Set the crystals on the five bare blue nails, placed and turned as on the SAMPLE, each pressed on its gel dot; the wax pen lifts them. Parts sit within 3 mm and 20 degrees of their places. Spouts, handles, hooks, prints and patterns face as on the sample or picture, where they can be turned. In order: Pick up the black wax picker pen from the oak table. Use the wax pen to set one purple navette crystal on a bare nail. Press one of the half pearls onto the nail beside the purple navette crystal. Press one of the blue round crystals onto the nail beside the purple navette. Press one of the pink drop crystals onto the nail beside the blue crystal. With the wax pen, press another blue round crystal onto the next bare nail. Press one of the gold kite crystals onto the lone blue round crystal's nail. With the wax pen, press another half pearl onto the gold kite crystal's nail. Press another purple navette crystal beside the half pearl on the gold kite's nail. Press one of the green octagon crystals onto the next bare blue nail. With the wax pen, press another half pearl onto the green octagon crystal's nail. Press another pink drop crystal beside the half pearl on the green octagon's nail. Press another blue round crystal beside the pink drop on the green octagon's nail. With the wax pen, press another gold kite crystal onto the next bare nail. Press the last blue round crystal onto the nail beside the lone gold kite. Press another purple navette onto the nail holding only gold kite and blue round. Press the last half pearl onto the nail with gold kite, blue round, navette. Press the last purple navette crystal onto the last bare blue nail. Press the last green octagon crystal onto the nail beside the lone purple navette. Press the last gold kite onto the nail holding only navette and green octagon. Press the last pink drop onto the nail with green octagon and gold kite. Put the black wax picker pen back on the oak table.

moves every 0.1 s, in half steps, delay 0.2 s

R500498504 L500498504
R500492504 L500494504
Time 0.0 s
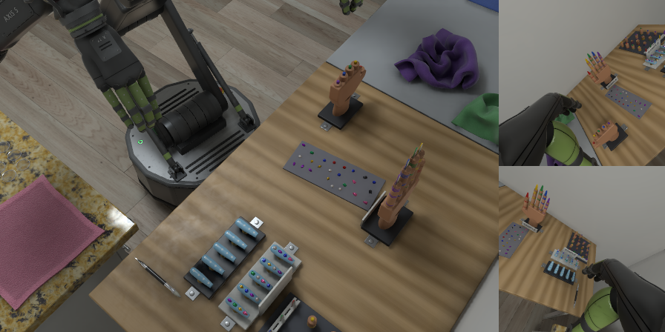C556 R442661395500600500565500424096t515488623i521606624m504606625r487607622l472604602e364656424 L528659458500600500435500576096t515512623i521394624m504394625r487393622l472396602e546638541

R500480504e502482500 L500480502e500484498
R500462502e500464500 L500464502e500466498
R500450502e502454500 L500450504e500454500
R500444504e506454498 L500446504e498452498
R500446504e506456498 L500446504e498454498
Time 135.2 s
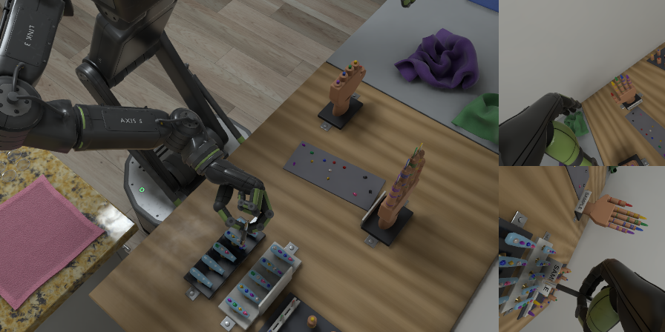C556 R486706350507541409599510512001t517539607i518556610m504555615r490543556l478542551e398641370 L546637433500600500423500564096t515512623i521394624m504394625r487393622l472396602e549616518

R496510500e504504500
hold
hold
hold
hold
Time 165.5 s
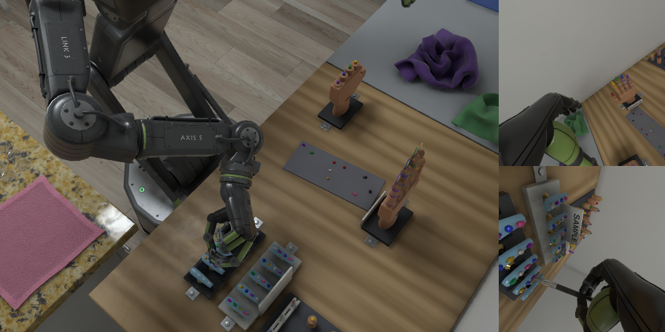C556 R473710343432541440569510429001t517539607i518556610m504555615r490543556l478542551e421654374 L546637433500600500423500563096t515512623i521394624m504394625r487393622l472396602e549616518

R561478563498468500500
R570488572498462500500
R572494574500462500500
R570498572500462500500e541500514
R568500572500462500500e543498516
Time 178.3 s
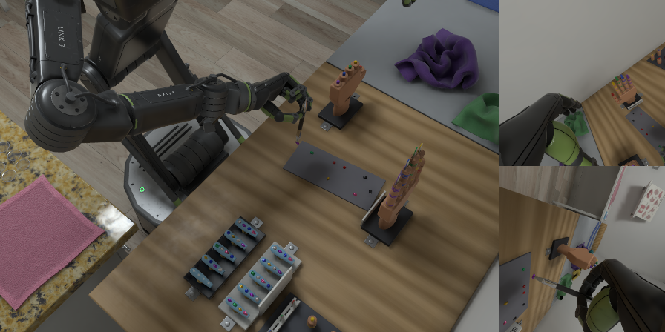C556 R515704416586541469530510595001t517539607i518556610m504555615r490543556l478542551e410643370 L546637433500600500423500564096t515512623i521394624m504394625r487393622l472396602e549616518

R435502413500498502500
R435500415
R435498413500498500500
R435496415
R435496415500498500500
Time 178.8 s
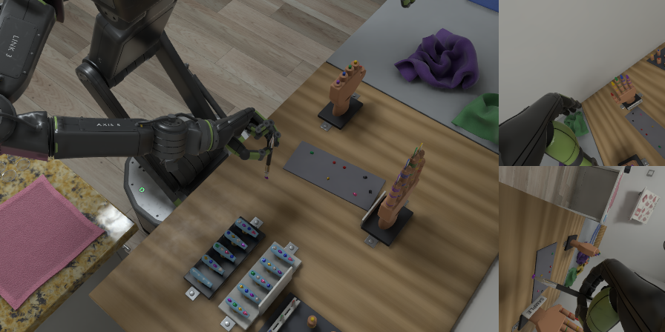C556 R498704392586542471527510596001t517539607i518556610m504555615r490543556l478542551e380651375 L546637433500600500423500564096t515512623i521394624m504394625r487393622l472396602e549616518

R437496415498496500500
R437496415
R437498417500498500500
R440498419500498500500
R444498427500498500500
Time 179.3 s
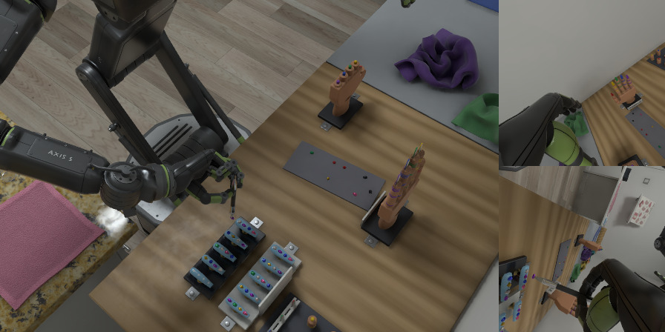C556 R482704370587541473525510596001t517539607i518556610m504555615r490543556l478542551e370649379 L546637433500600500423500564096t515512623i521394624m504394625r487393622l472396602e549616518

R450500435500498500500
R459506448
R468512460
R481518475
R489518489
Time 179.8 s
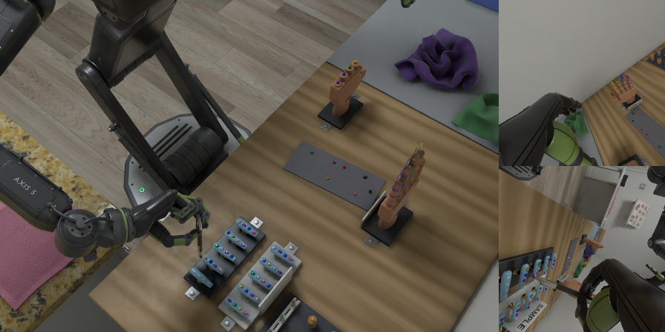C556 R467705350588541475523510597001t517539607i518556610m504555615r490543556l478542551e368648379 L546637433500600500423500563096t515512623i521394624m504394625r487393622l472396602e549616518

R496510498
hold
hold
hold
hold
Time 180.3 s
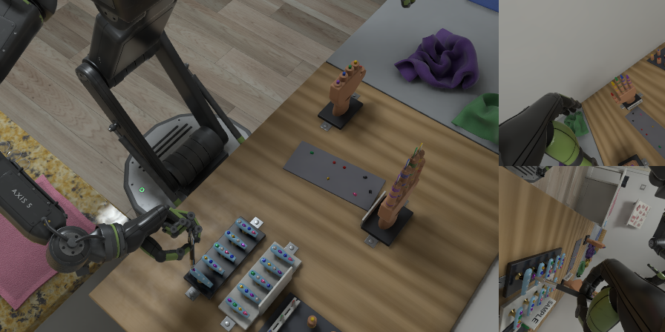C556 R465709347588541475523510597001t517539607i518556610m504555615r490543556l478542551e369650379 L546637433500600500423500563096t515512623i521394624m504394625r487393622l472396602e549616518

hold
R500496504500498500500
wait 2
R500498502
hold
R500500502
R502506502
R502510502
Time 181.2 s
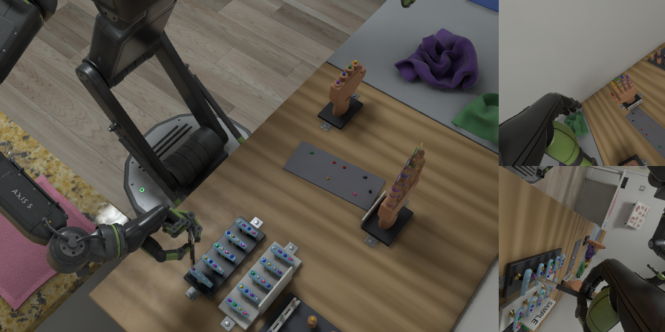C556 R465709347588541476522510597001t517539607i518556610m504555615r490543556l478542551e370650379 L546637433500600500423500563096t515512623i521394624m504394625r487393622l472396602e549616518

R500510502
R498506502
hold
hold
hold
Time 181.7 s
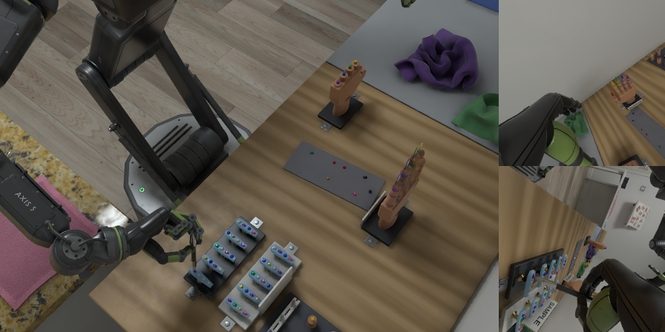C556 R466711347588541476522510597001t517539607i518556610m504555615r490543556l478542551e371651379 L546637433500600500423500563096t515512623i521394624m504394625r487393622l472396602e549616518

hold
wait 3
R509482514500502500500
R521466527500506500500
R543464550498516500500
R562478573498526500500
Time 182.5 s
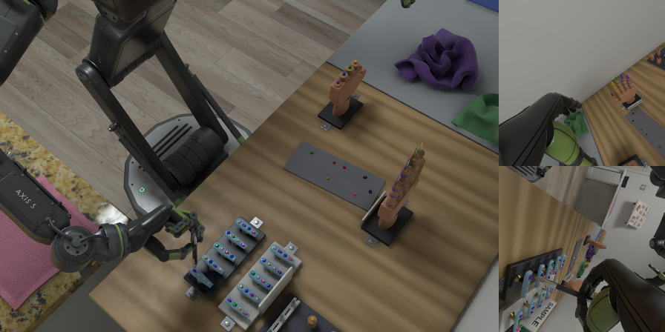C556 R468708349587541474524510597001t517539607i518556610m504555615r490543556l478542551e369649379 L546637433500600500423500564096t515512623i521394624m504394625r487393622l472396602e549616518

R571488584500530500500
R573494584500530500500
R570496580500528500500
R566496575500526498500
R568494574500526496500e566494470
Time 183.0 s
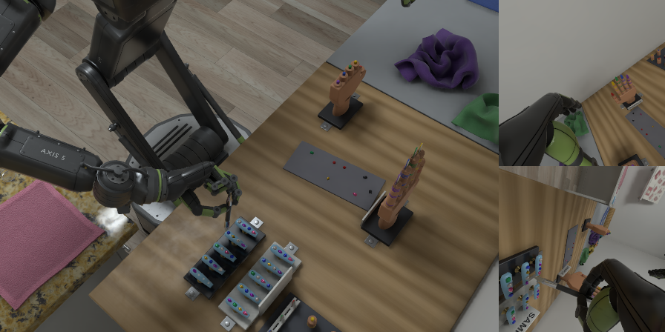C556 R485705368577542453548510587001t517539607i518556610m504555615r490543556l478542551e370649379 L546637433500600500423500563096t515512623i521394624m504394625r487393622l472396602e549616518

R570494578500528498500e587506471
R571500584498530502500e603524476
R571500586498532502500e618542488
R573498584500532500500e628552501
R573498582500532500500e637556517
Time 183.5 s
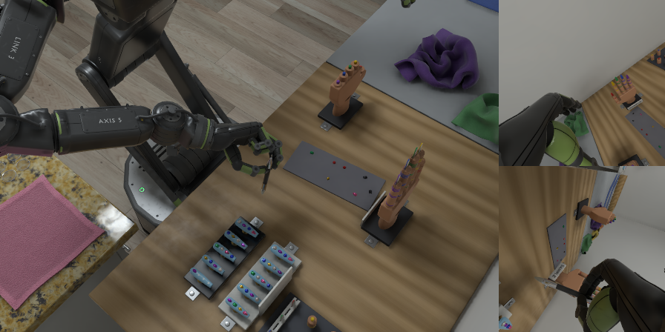C556 R504705389562541434569510571001t517539607i518556610m504555615r490543556l478542551e394653372 L546637433500600500423500563096t515512623i521394624m504394625r487393622l472396602e549616518

R573498582500532500500e642558532
R571498582500530498500e639556551
R564506577498530498500e628552563
R556516567498526500500
R541530550500522500500
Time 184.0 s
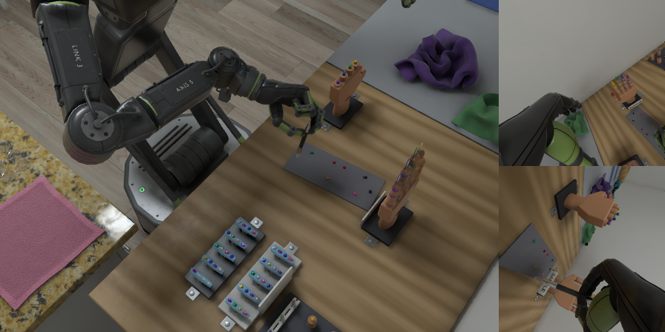C556 R522706410541541419587510549001t517539607i518556610m504555615r490543556l478542551e431668383 L546637433500600500423500563096t515512623i521394624m504394625r487393622l472396602e549616518

R524540529500518500500
R509540516500514500500
R500530506500508498500
R498518500500504498500
hold
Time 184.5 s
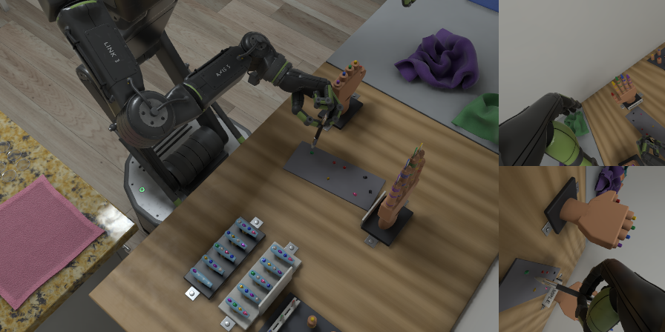C556 R528715417528541413593510535001t517539607i518556610m504555615r490543556l478542551e442678396 L546637434500600500423500564096t515512623i521394624m504394625r487393622l472396602e549616518

R498500500
R498498500
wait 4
R496498498
hold
hold
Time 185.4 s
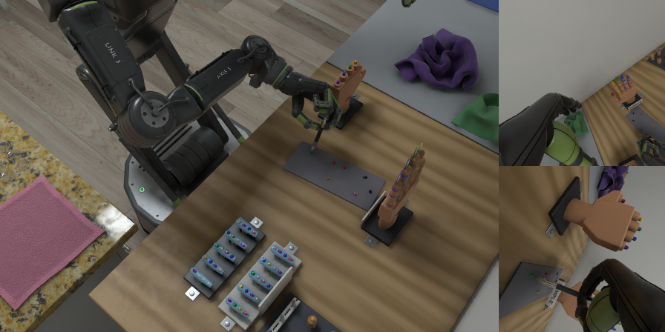C556 R528716417528541413593510534001t517539607i518556610m504555615r490543556l478542551e442678396 L546637433500600500423500563096t515512623i521394624m504394625r487393622l472396602e549616518

R498498500
R500502500
R500506502
R500508502
R498506500
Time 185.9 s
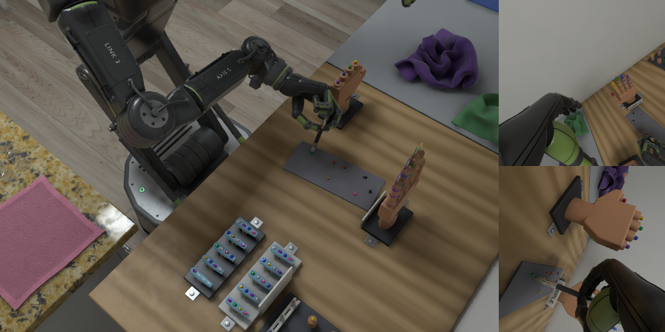C556 R528717417528541413593510534001t517539607i518556610m504555615r490543556l478542551e442679396 L546637433500600500423500563096t515512623i521394624m504394625r487393622l472396602e549616518

R498492500
R496482500
R498480498
hold
hold
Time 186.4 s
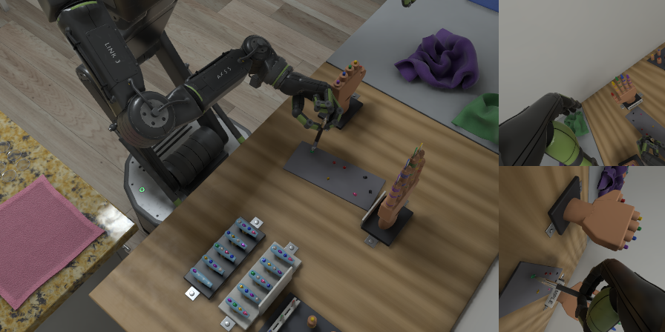C556 R529715417528541413593510534001t517539607i518556610m504555615r490543556l478542551e442678396 L546637433500600500423500563096t515512623i521394624m504394625r487393622l472396602e549616518

hold
R492470494500502500500e503482488
R483444481500504500500
R466444456500506500500
R446462431500506500500
R436480419500508500500e429474448
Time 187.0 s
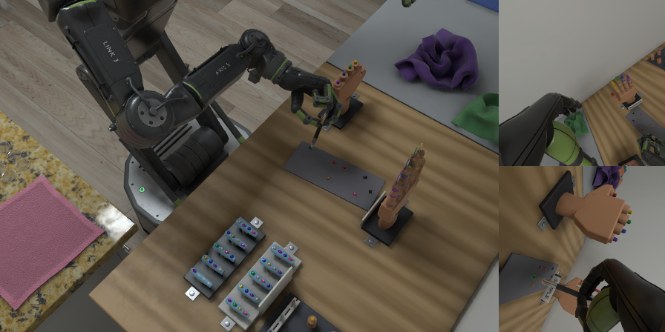C556 R526708414526541413594510533001t517539607i518556610m504555615r490543556l478542551e439674391 L546637434500600500423500564096t515512623i521394624m504394625r487393622l472396602e549616518

R431492416500508500500e423474452
R433498417500508500500e420474458
R433498417498510500500e418474464
R433498417498510500500
R433500417500508500500
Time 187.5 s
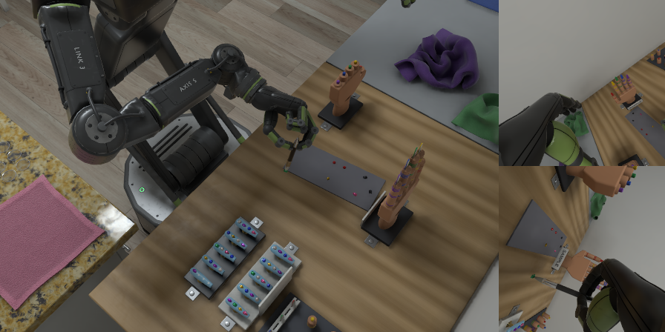C556 R509705392520542411596510526001t517539607i518556610m504555615r490543556l478542551e418666378 L546637433500600500423500564096t515512623i521394624m504394625r487393622l472396602e549616518

R433498417500508500500
R433496417500508500500
R433498417500508500500e423460492
R433498417498510500500
R434498419498510500500
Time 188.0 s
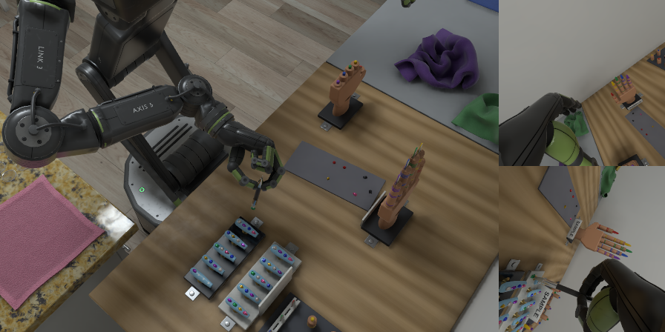C556 R491705369513542410598510518001t517539607i518556610m504555615r490543556l478542551e394658374 L546637433500600500423500564096t515512623i521394624m504394625r487393622l472396602e549616518

R436498421500508502500
R440498427500506500500
R448500437500506500500
R457506448500506500500
R468512462500504500500
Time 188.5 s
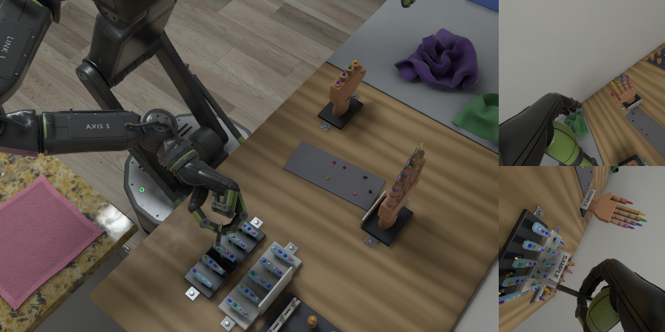C556 R475705349506541409599510512001t517539607i518556610m504555615r490543556l478542551e380651375 L546637433500600500423500564096t515512623i521394624m504394625r487393622l472396602e549616518

R479516475
R489516489500502500500
R494510498
hold
hold
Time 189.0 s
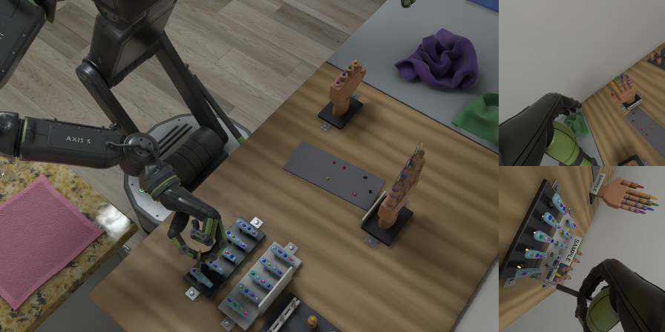C556 R467709339503542409599510508001t517539607i518556610m504555615r490543556l478542551e375649377 L546637433500600500423500564096t515512623i521394624m504394625r487393622l472396602e549616518

hold
hold
hold
R502496504
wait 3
R500502504
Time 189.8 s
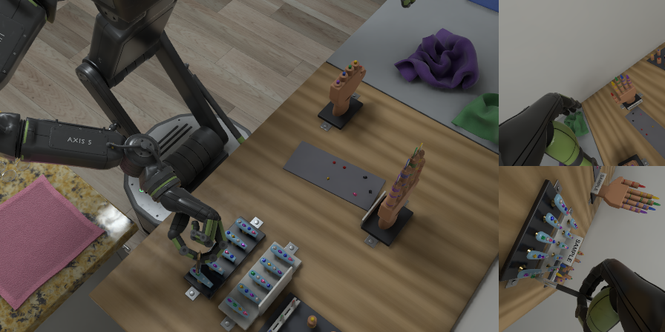C556 R467709339503542409599510508001t517539607i518556610m504555615r490543556l478542551e375649377 L546637433500600500423500563096t515512623i521394624m504394625r487393622l472396602e549616518

R502506504
R502508504
R500506504
hold
hold
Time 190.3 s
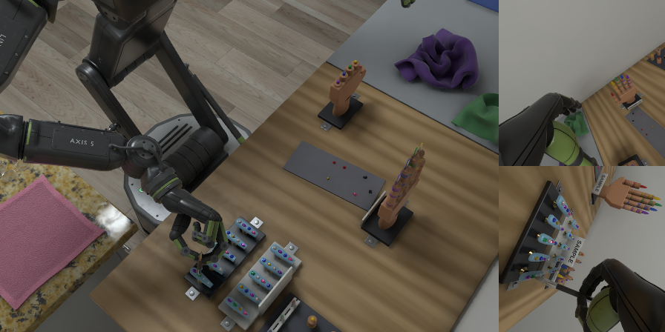C556 R468711339503541409599510508001t517539607i518556610m504555615r490543556l478542551e376650376 L546637433500600500423500563096t515512623i521394624m504394625r487393622l472396602e549616518

R498502502
hold
hold
R509482512
R521464523500496500500e510488493
R544464544498486500500
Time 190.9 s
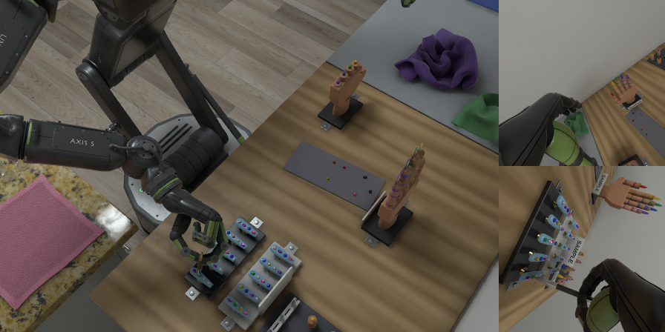C556 R468711339503542409599510508001t517539607i518556610m504555615r490543556l478542551e376650376 L546637433500600500423500563096t515512623i521394624m504394625r487393622l472396602e549616518

R563478563498478500500
R574488570500474500500
R578494572500474500500
R576496572500474500500e554516491
R576498572500474500500e556514491
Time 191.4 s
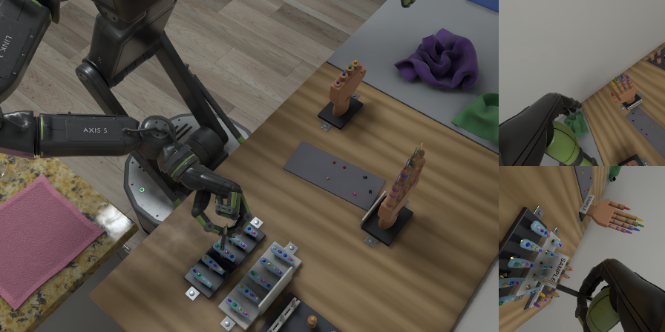C556 R483705353518541411596510524001t517539607i518556610m504555615r490543556l478542551e385652374 L546637433500600500423500563096t515512623i521394624m504394625r487393622l472396602e549616518

R574498570500474500500e558516495
R574498570500474500500e558516497
R574496570502472500500e560512499
R574496570502472500500e562510501
R574498572500474498500e564508503
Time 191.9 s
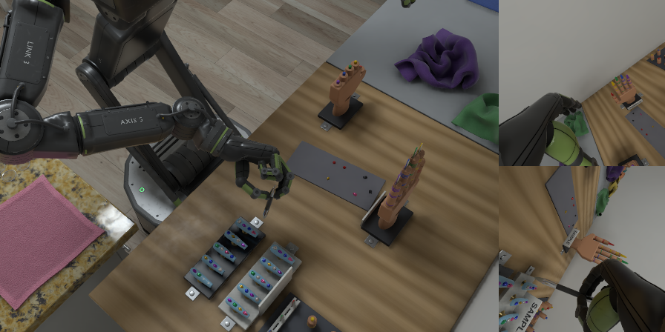C556 R503705370537541417589511545001t517539607i518556610m504555615r490543556l478542551e397656373 L546637433500600500423500564096t515512623i521394624m504394625r487393622l472396602e549616518

R574496570500474498500
R574498568500474500500
R572500568500474500500
R563510563500476500500
R551524551500478500500
